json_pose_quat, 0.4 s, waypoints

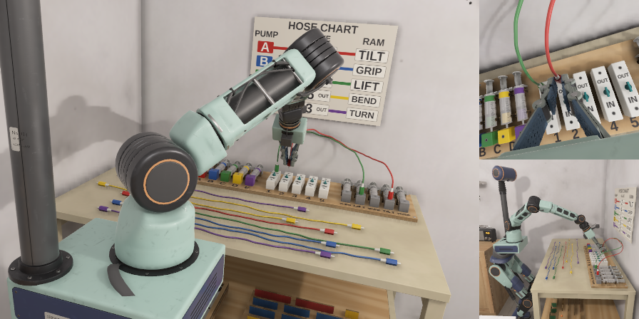R 756 -116 897, 58 1 -81, -1 -100 -2, 11. Camera -521 -281 1295, 92 24 -31, 28 -96 7
{"arm": {"position": [0.756, -0.116, 0.897], "rotation": [0.009, -0.952, 0.006, -0.307], "gripper": 0.011}}

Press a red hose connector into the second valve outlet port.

{"arm": {"position": [0.756, -0.116, 0.888], "rotation": [0.009, -0.952, 0.007, -0.307], "gripper": 0.000}}
